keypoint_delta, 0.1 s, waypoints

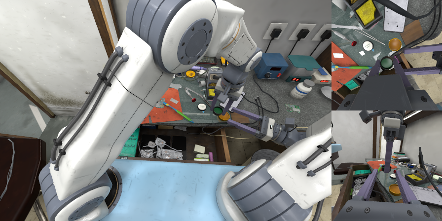R 260 486 322, -88 0 47, 47 -1 88, 52. L 209 487 350, 0 100 0, 88 0 -48, 37. Camera 566, 0 81 58, 100 0 0

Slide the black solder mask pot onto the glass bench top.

R578470458501501500500501500 L479544511491500503507500494
